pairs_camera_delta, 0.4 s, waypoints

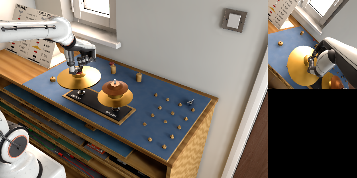R -249 -86 1147, -1 80 60, 34 -56 75, 9, tips 23 44 155, 25 88 157, 9 61 105, -14 58 93, -30 56 84. Base. Camera 752, 2 -82 -58

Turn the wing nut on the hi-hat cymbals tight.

position x=-1 y=+0 z=+0 rotation rx=-0.8 ry=+16.2 rz=+11.0 grip=-9 thumb thumb_x=+2 thumb_y=+6 thumb_z=-3 index index_x=+2 index_y=-7 index_z=-3 middle middle_x=+0 middle_y=+0 middle_z=-5 ring ring_x=+0 ring_y=+0 ring_z=-4 little little_x=+1 little_y=+0 little_z=-4 | base forward=+0 left=+0 turn_left=+0.0
